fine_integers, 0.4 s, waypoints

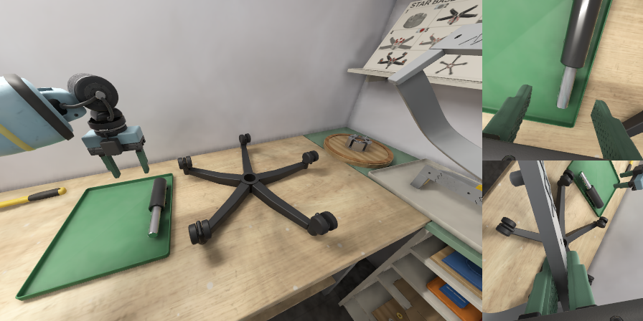R 412 -307 490, 16 64 -75, 18 73 66, 11. L 543 310 200, -2 0 -100, 28 -96 0, 64. Base. Head 0 35. Camera 186 0 485, 82 0 -57, 0 -100 0
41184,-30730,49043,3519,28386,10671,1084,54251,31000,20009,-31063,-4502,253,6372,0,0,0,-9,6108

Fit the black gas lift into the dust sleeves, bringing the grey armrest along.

41116,-30748,49159,3539,28432,10645,0,64407,31702,8874,-31034,-4616,186,6372,-2,0,0,-5,6107
